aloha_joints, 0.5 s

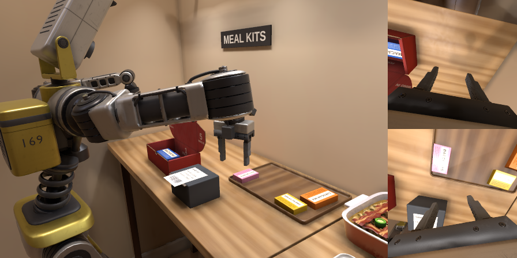R joints 111 62 -114 110 -82 82 29, 414 -290 979, 0 1 -100, 26 -97 -1, 69. L joints 87 69 -80 108 87 -87 26, 445 323 1002, 17 -4 -98, 22 98 0, 66. Torso joints 423. Base. Camera -172 -828 1311, 60 75 -28, 76 -64 -7
[1.515, 1.212, -1.401, 1.883, 1.515, -1.527, 0.450, 0.60, 1.936, 1.091, -1.984, 1.912, -1.437, 1.430, 0.515, 0.63, 0.423, 0.000, 0.000, 0.000]

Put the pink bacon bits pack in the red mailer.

[1.514, 1.212, -1.402, 1.884, 1.514, -1.526, 0.450, 0.60, 1.801, 0.840, -2.009, 1.573, -1.411, 1.312, 0.765, 0.63, 0.423, 0.000, 0.000, 0.000]
